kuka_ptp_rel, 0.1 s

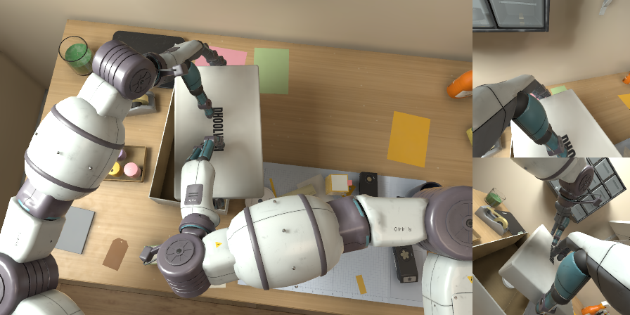R joints 134 -3 -91 108 40 -111 85, 641 261 213, 40 -26 -88, 91 21 35, 107, tips 21 -7 153, 30 121 154, 6 120 154. L joints 114 58 -62 89 93 -70 40, 846 293 221, -17 -52 -84, -98 2 18, 118, tips 22 11 153, 30 -128 154, 6 -127 155. Torso joints 274. Camera 479 194 1026, 24 3 -97, 12 -99 0

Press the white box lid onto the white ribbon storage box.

R: PTP_REL {A1 1.01, A2 -2.87, A3 -1.23, A4 -2.83, A5 1.70, A6 -1.06, A7 3.01}
R: GRIP(92.4)
R: SET_thumb({thumb_x -0.7, thumb_y 1.7, thumb_z 0.7})
L: PTP_REL {A1 -0.49, A2 0.44, A3 0.40, A4 -0.43, A5 1.47, A6 -0.41, A7 -3.73}
L: GRIP(103.1)
